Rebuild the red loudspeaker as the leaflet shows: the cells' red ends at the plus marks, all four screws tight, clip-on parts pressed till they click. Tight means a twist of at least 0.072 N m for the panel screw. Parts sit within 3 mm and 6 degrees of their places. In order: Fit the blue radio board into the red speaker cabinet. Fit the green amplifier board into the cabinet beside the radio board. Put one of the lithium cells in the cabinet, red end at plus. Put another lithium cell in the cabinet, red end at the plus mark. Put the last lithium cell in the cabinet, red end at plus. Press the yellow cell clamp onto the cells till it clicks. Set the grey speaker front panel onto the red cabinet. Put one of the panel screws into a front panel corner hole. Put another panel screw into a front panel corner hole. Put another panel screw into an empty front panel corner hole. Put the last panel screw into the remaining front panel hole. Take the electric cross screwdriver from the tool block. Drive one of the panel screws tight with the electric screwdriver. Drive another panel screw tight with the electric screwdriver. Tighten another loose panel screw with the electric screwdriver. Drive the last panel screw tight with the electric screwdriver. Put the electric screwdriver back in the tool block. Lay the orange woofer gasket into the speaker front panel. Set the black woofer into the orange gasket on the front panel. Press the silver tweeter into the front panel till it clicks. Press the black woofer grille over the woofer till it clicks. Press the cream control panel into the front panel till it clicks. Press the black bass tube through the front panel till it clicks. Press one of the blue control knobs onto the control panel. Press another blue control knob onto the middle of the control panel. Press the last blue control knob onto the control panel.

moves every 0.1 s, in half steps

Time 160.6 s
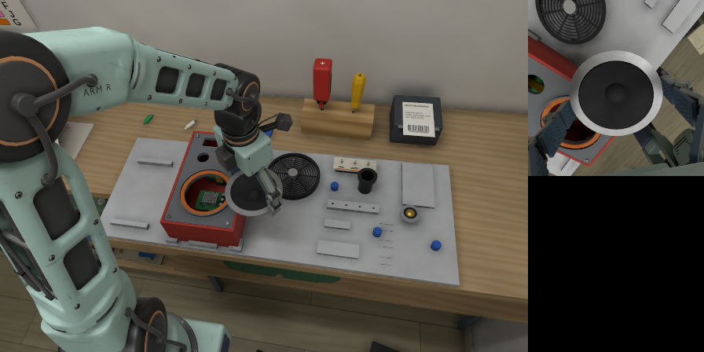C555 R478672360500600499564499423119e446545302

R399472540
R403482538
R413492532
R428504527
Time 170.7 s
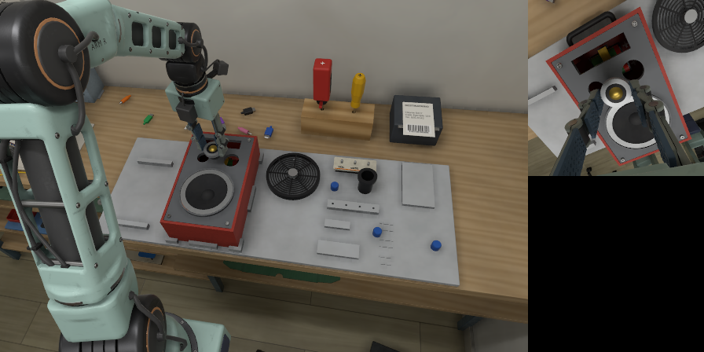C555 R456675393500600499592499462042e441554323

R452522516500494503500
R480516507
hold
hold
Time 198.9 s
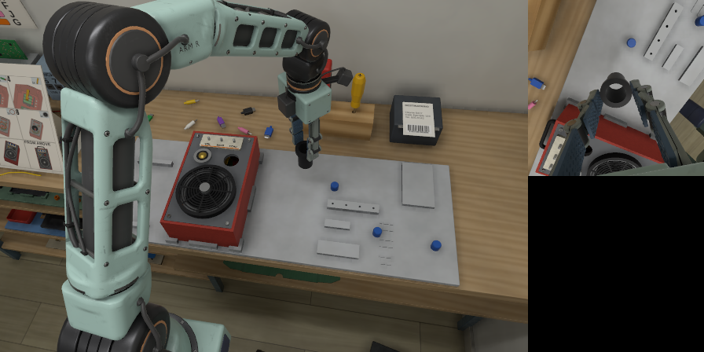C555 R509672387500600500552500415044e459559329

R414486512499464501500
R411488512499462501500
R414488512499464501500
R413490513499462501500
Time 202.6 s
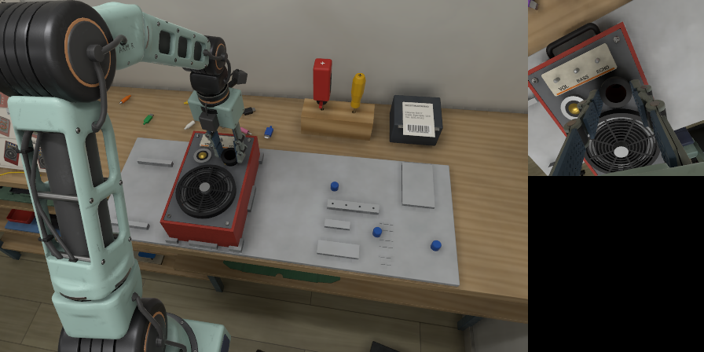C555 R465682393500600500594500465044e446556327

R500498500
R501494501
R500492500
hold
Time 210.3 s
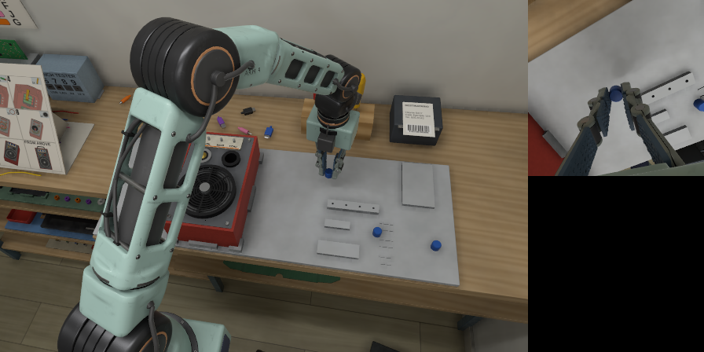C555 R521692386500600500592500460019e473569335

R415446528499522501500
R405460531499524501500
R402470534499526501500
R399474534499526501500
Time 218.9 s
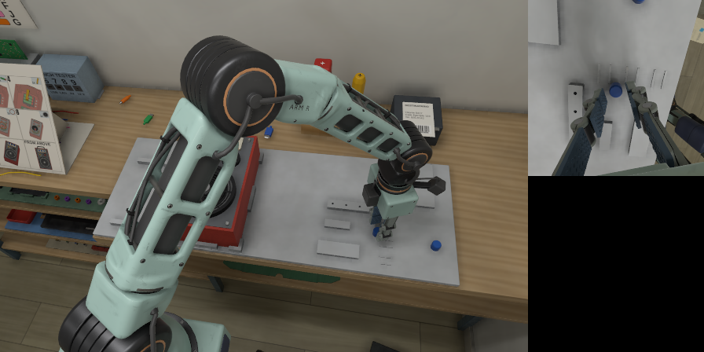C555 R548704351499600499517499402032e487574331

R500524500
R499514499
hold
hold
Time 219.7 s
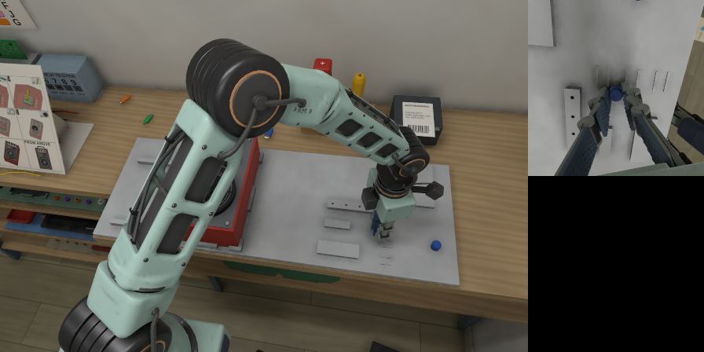C555 R548707351500600499517499401019e488575332

hold
hold
hold
hold
R497478503
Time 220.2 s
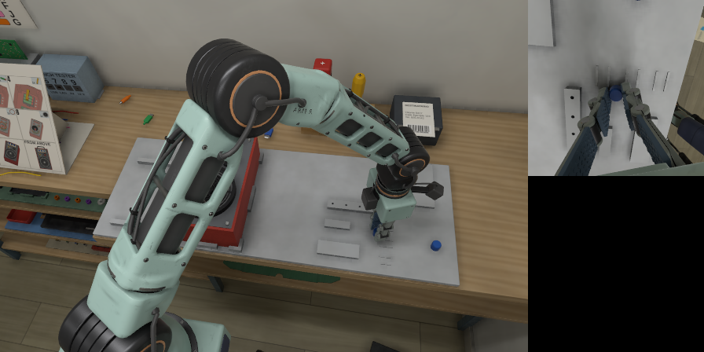C555 R548707351500600499517499401018e488575332

R491456508
R472448525500502500500
R449452545500504500500
R433460560499504499500
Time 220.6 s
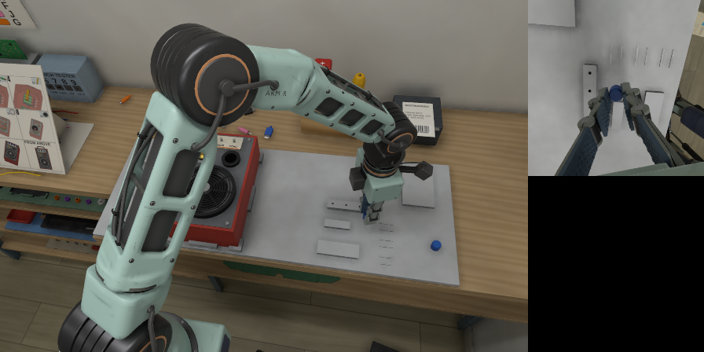C555 R542697356500600500516500401018e480569331

R424464565499506501500
R418470568499506501500
R417474566500504500500
R419474562500504500500
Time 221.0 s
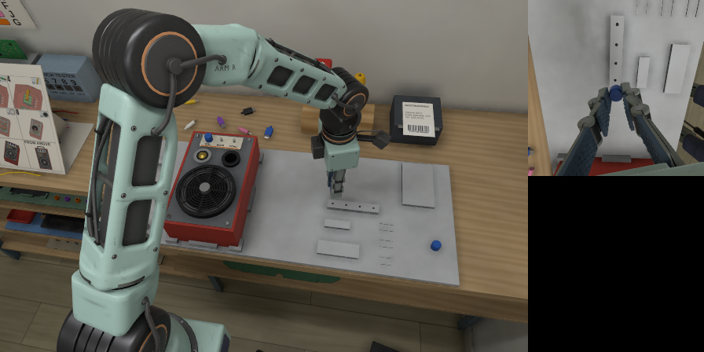C555 R525690371501600499512499401018e467565333

R414474560501504501500
R413476559501504501500
R410478559500506503500
R410476559499506501500
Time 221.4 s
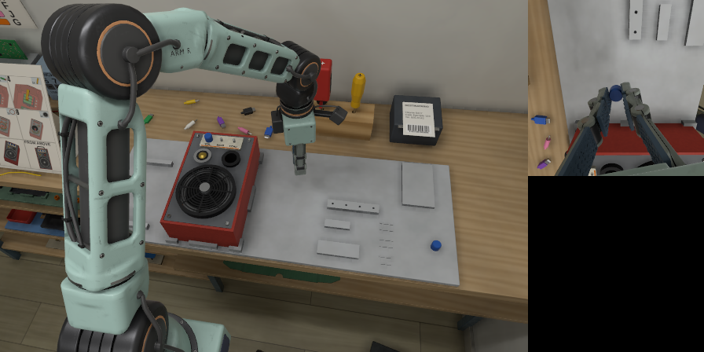C555 R506684383500600499508499400018e455562334

R410476556500504500500
R411476553501504501500e448496501
R408478550501506501500
R405480550
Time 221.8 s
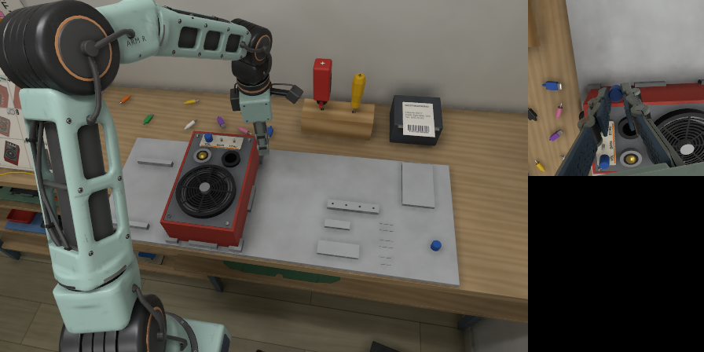C555 R485679395500600499504499400018e443561334

R407482546500504500500
R405486544500506500500
R410494540
R429508531501502501500
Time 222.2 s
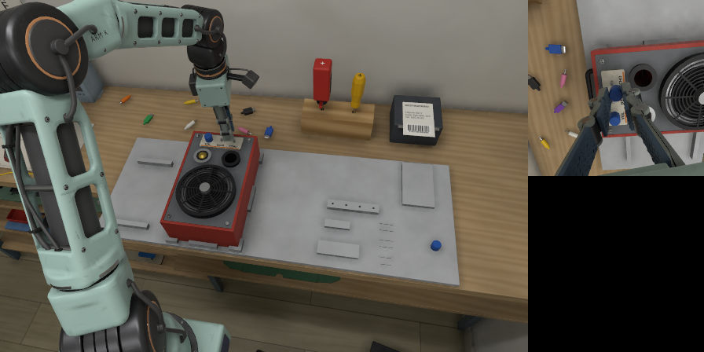C555 R463676405501600499501499400018e434562335

R455516519501502501500
R478512509
R493504504
hold
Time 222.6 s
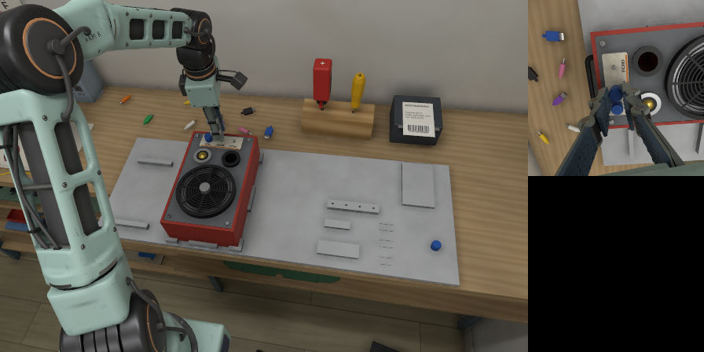C555 R458678407501600499500499400018e431564336

hold
R501506501
R501510501499500501500
R500510500
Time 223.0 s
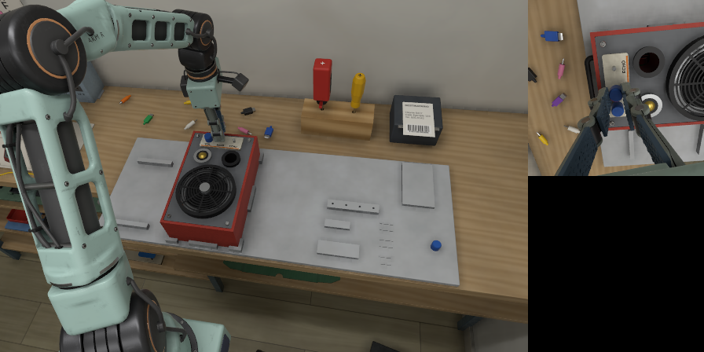C555 R459679407500600499500499400018e432564337

R500508500
R500508500
R500510500
hold
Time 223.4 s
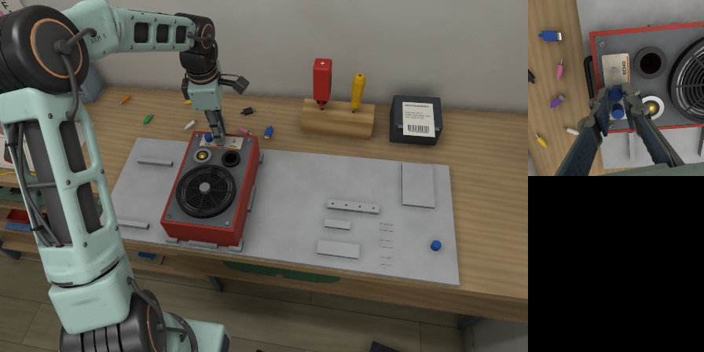C555 R458682407500600499500499400018e432565338

R500502500
hold
hold
R500504500
R500510500
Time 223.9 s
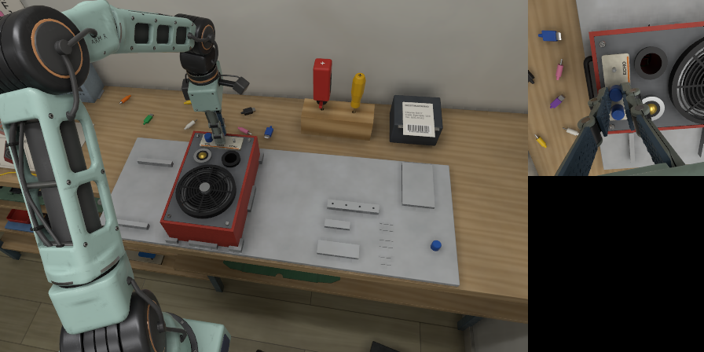C555 R459682407500600499500499400018e432565338

R500514500
R500516500
R500520500
R500522500
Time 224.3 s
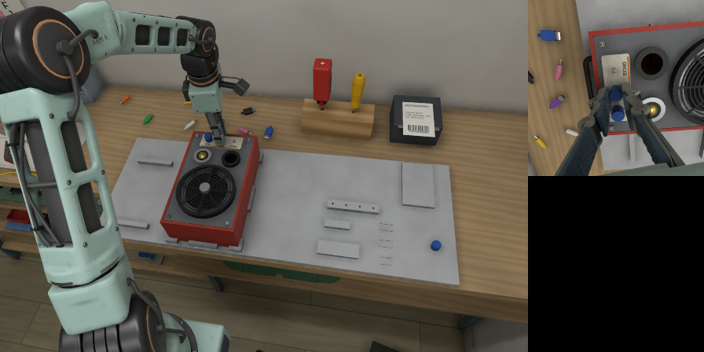C555 R458683407500600499500499400018e432566339

R500522500
hold
hold
hold
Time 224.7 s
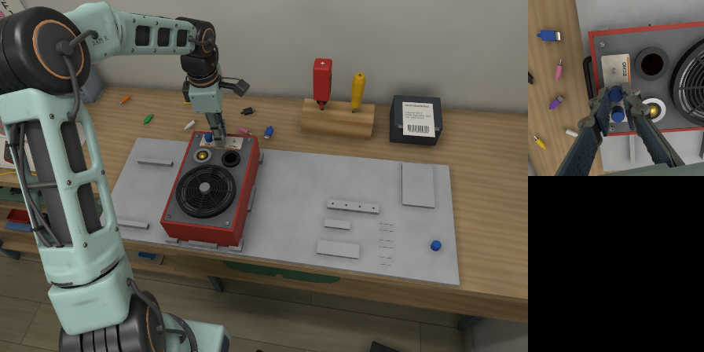C555 R458683407500600499500499400018e432566339

R500512500
R500506500
R500500500
R500496500
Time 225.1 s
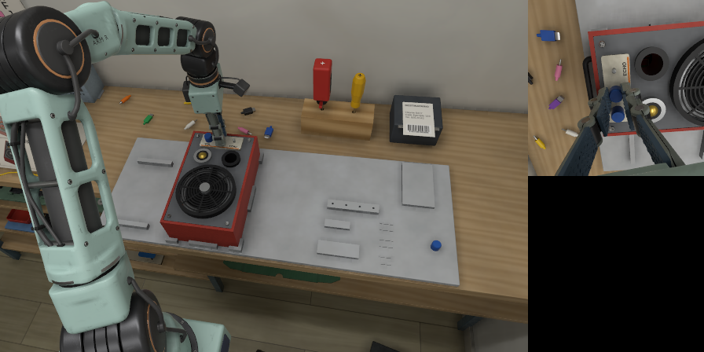C555 R458683407500600499500499400018e432566339

hold
R500494500
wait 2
R500494500500500500510
R500494500500500500509
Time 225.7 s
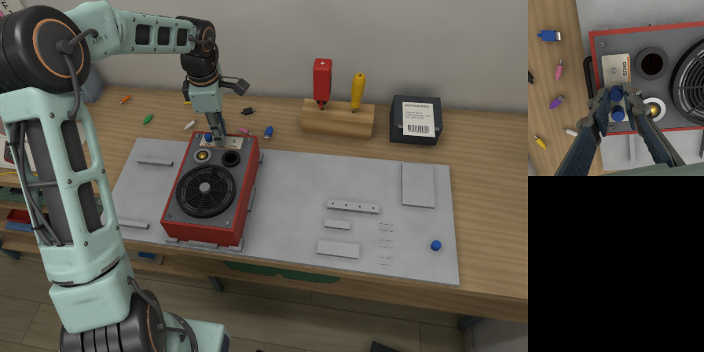C555 R459683407500600499500499400025e432565339

hold
hold
hold
hold
R501478499
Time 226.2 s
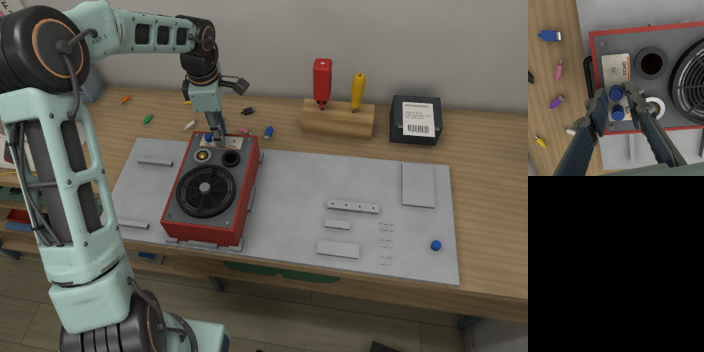C555 R458683407500600499500499400027e432565338

R504456496
R521454487
R541470477500502500505
R566490466
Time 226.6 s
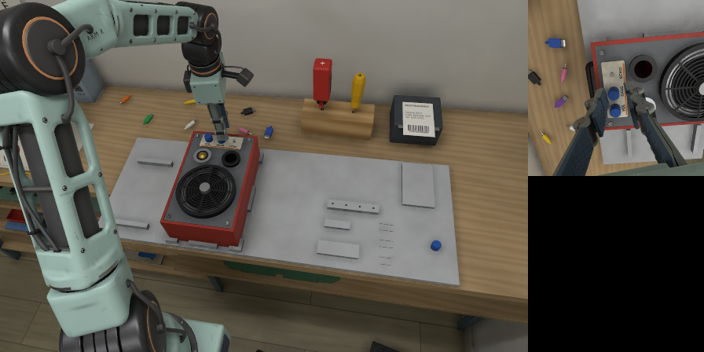C555 R463674405500600499499499400028e434561334

R585502454500500500500
R594508449
R591512449
R591516449
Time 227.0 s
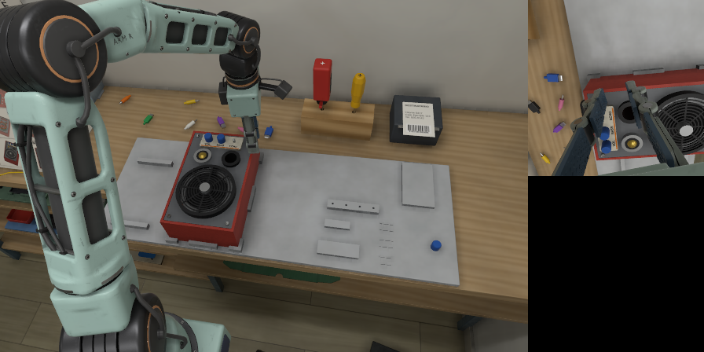C555 R482676394500600499499499400032e442559331

R592518450
R592518450
R591520449
R589520450
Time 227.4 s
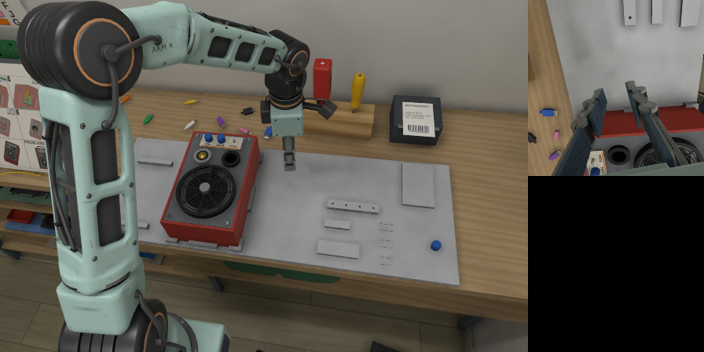C555 R500679385499600499499499400032e452560332

R592520450
R592518450
R591518449
R591518449
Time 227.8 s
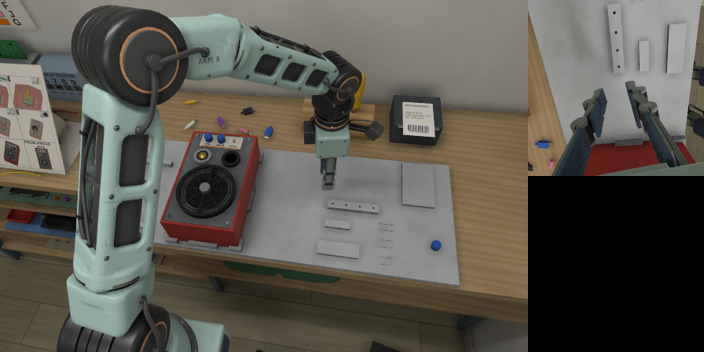C555 R523684372499600499499499400032e464563332

R589518450
R589520450
R591520449
R592518450
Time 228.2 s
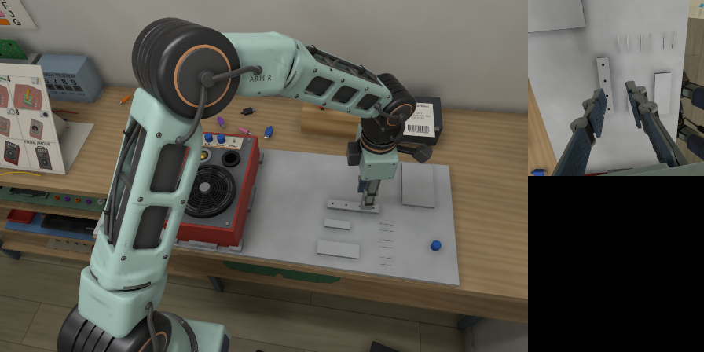C555 R543688361499600499499499400032e477568332

R594518449e558536499
R591520449e558540496
R591522449e563540489
R585524451e563542484
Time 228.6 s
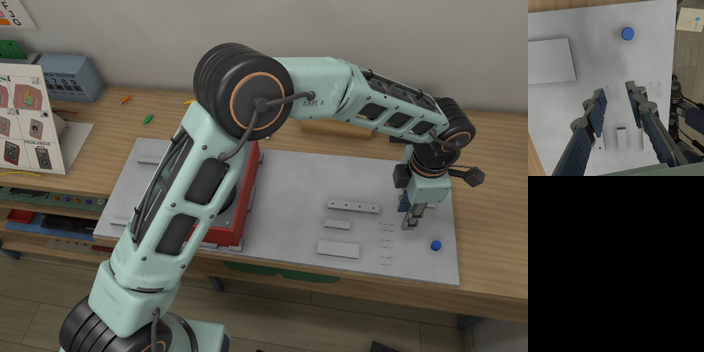C555 R563693350499600499499499400032e491577331

R583526452
R566528463
R547524474
R522514489
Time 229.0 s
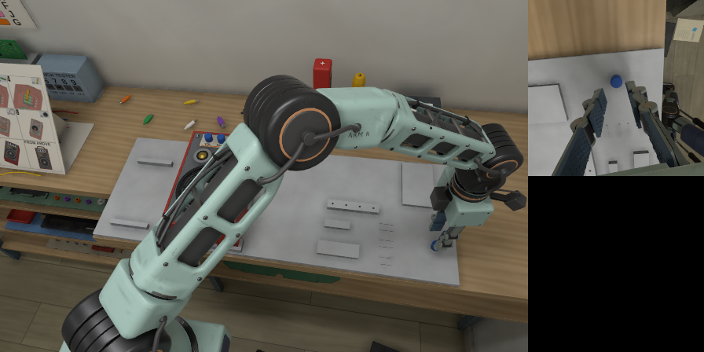C555 R578699342499600499499499400032e503587327

R506504498
hold
hold
hold
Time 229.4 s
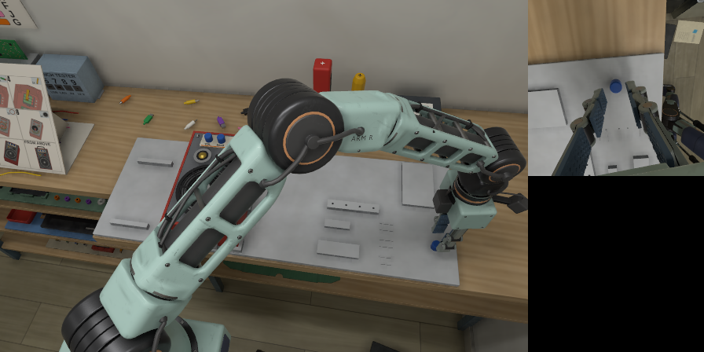C555 R579699342499600500499500400032e503587327

hold
R500518500
R499536501
R500540500
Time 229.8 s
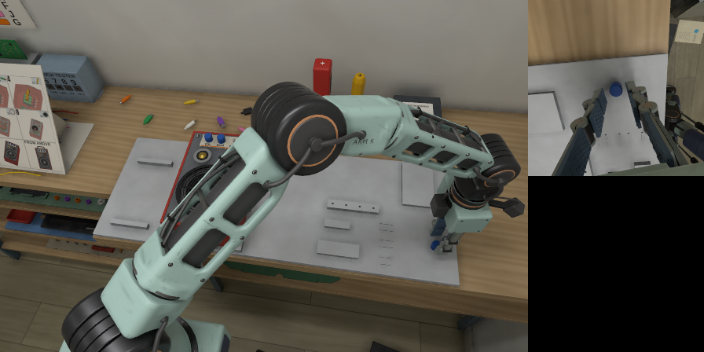C555 R579704342499600500499500400032e504589328

R500528500
R500514500
hold
R500500500
R500500500500500500477
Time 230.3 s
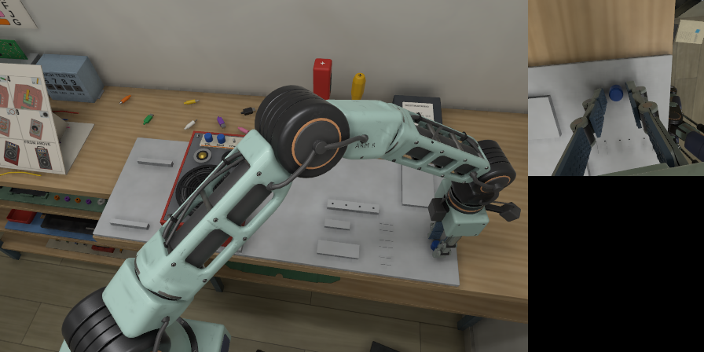C555 R579707342499600500499500400032e505591328

hold
hold
hold
hold
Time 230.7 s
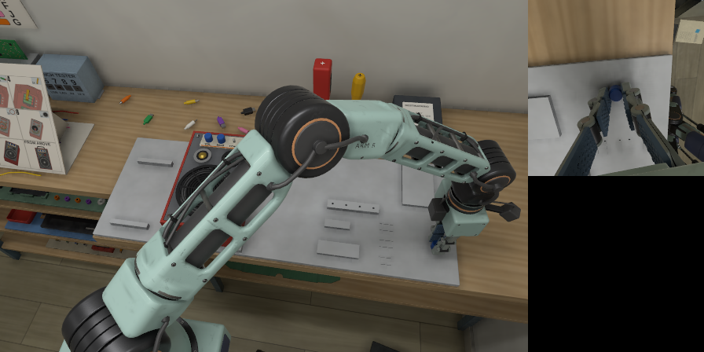C555 R579707342499600500499500400018e505591328

hold
hold
hold
R497476503
R488452508
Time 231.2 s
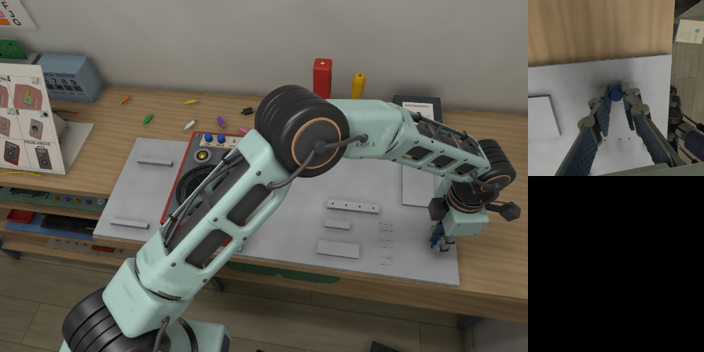C555 R578705342499600500499500400018e504590328

R462442520
R439448533
R425458545
R415466552
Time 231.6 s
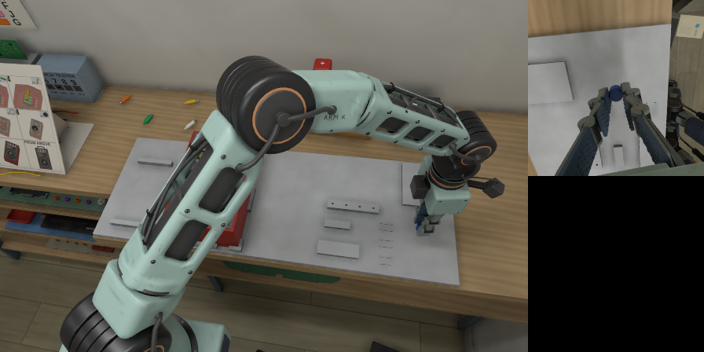C555 R569695347500600500499500400018e493578330

R412474552
R412478552
R411482553
R412484552
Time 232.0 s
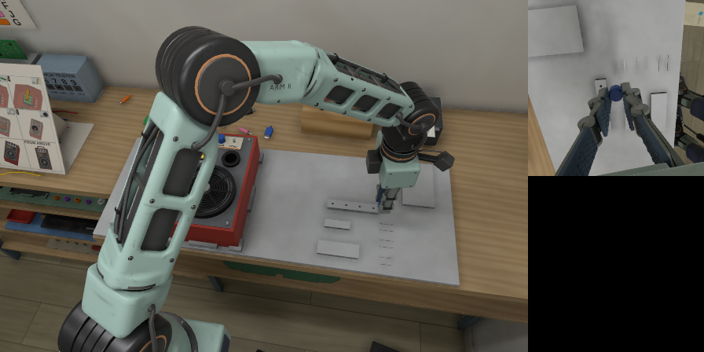C555 R547689360500600499499499400018e479570332

R412486552
R411486553
R411486553
R411484553
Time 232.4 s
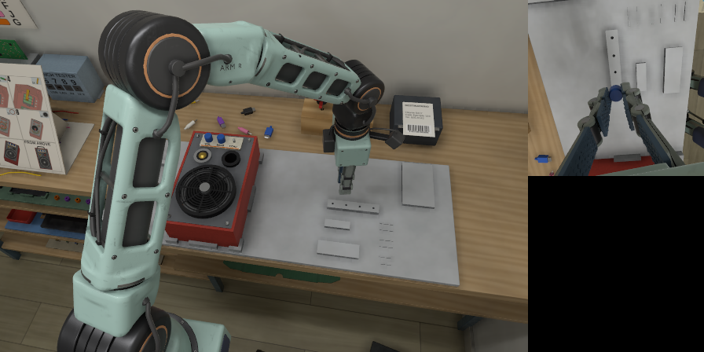C555 R530686370500600499499499400018e466564333

R411486550
R412486552
R412486552e447492507
R409484554
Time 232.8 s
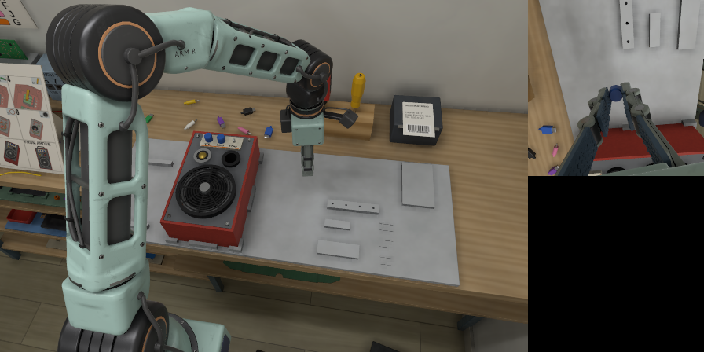C555 R507682382500600499499499400018e454562334

R411484553
R411486553
R412488552
R409488551
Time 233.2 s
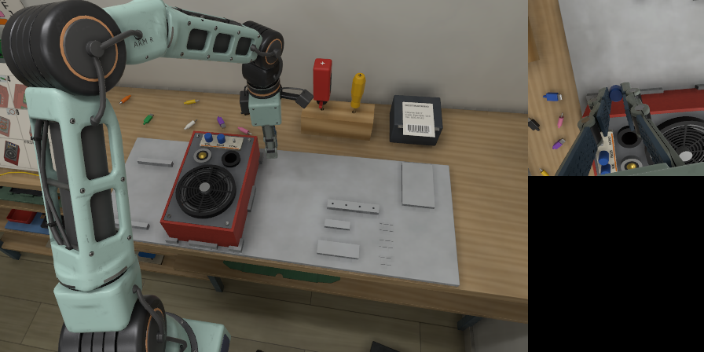C555 R488679394500600499499499400018e444561334

R411490553
R414494550
R433502539
R453508528
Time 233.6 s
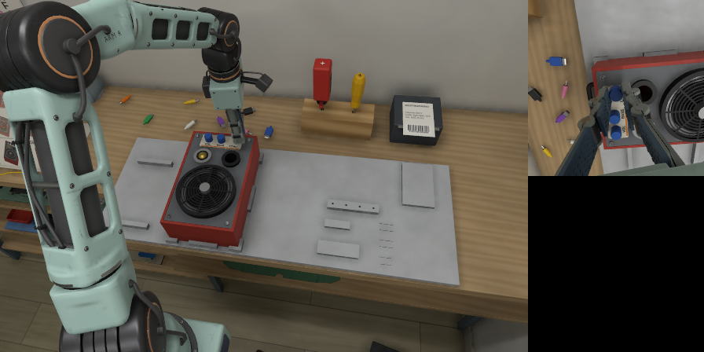C555 R470678404501600499499499400018e436563336

R476506516
R493502504
hold
R501500499
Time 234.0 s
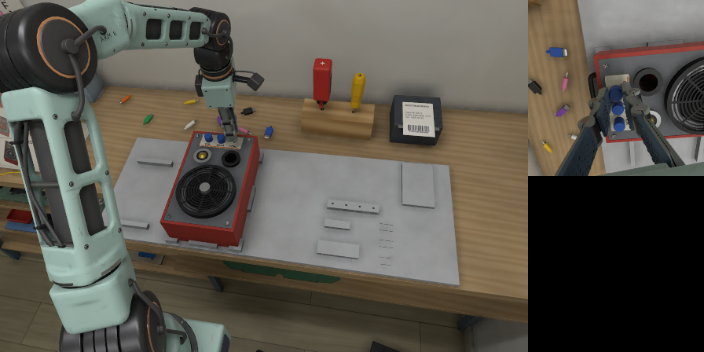C555 R467678406500600499499499400018e435564337

hold
R500506500
R500510500
R500510500
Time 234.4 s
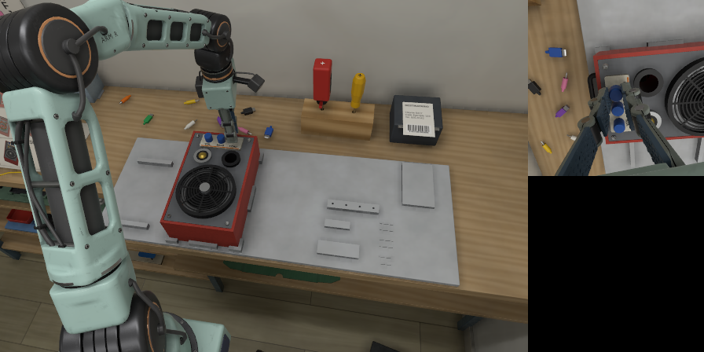C555 R467680406500600499499499400018e435564338

R500508500
R500508500
R500510500
hold
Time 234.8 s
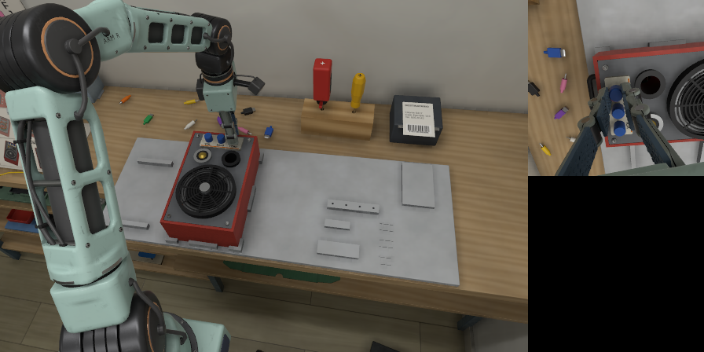C555 R467682406500600499499499400018e435565338

hold
hold
R500506500
R500510500
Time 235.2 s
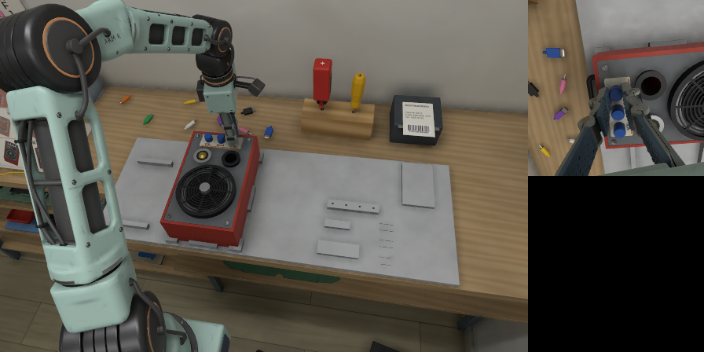C555 R467682406500600499499499400018e435565339

R500514500
R500516500
R500520500
R500524500
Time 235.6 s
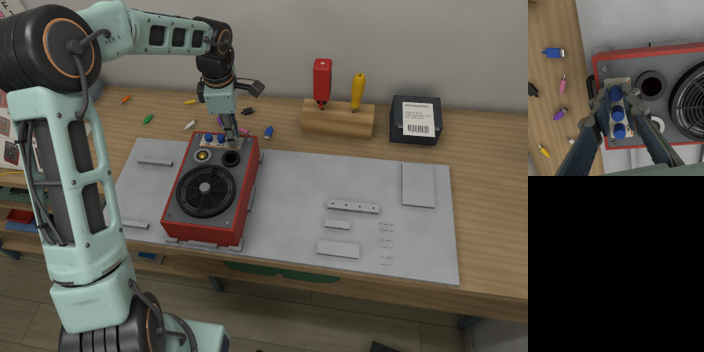C555 R467683406500600500499500400018e435565339

hold
hold
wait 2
R500514500
R500508500
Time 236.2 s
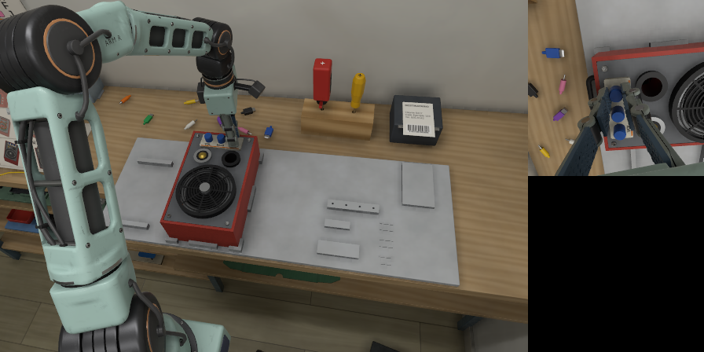C555 R467683406500600500499500400018e435566339

R500502500
R500496500
hold
hold
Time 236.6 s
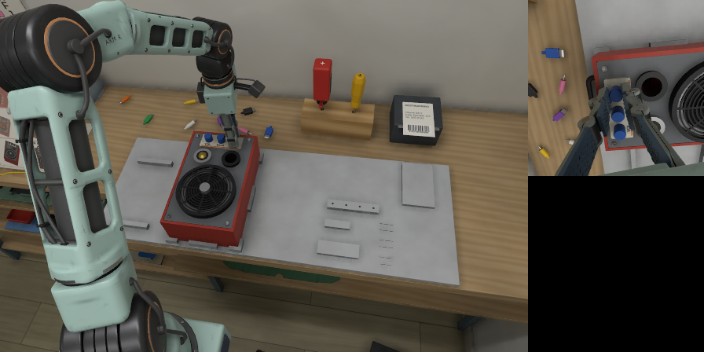C555 R467683406500600499499499400018e435565339

R500496500499500501510
R500496500499500501509
hold
R500500500
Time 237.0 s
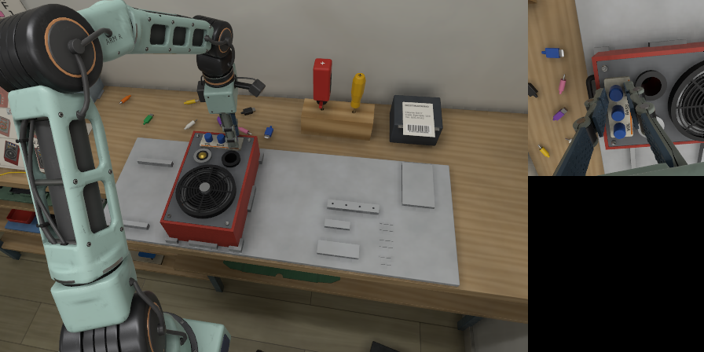C555 R467683406500600499499499400027e436565339

hold
hold
R501476499
R501448499
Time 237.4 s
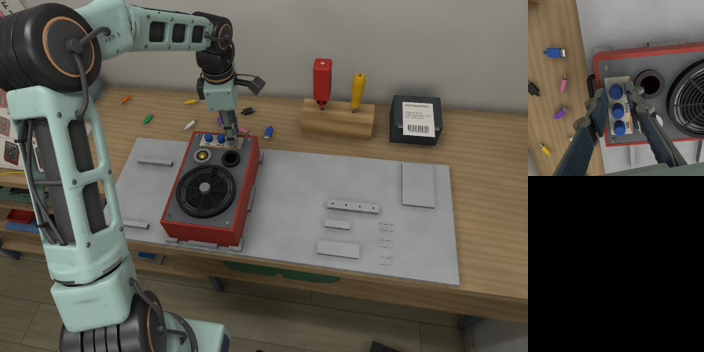C555 R467681406500600498499498400027e436565338

R499424496
R498412489500500500533
R493412471
R491420454
